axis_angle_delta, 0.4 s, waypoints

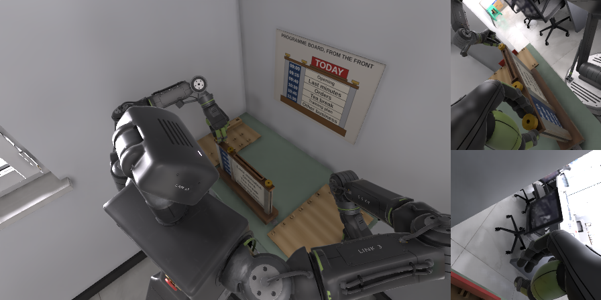R 334 -330 140, -38 5 -92, -32 -95 8, 13, tips 15 33 124, 24 61 125, 6 60 125, -10 40 66, -21 39 60. L 418 264 250, 0 0 -100, 27 96 0, 25, tips 16 -28 124, 24 -68 125, 7 -68 125, -10 -40 58, -22 -41 53. Base. Camera -59 -276 939, 47 50 -73, 63 -77 -12

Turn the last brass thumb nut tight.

right position: 0.0 0.0 0.0; thumb: 0.0 0.0 0.0; index: 0.0 0.1 0.0; middle: 0.0 0.0 0.0; ring: 0.0 0.0 0.0; little: 0.0 0.0 0.0
left position: -0.2 0.0 0.7; rotation: 0.01 -0.01 1.00 36.1; gripper: 2.8; thumb: -0.1 0.2 0.0; index: 0.0 -0.1 0.0; middle: 0.0 0.0 0.0; ring: 0.0 0.1 0.4; little: 0.1 0.3 0.5
base: 0.0 0.0 0.0
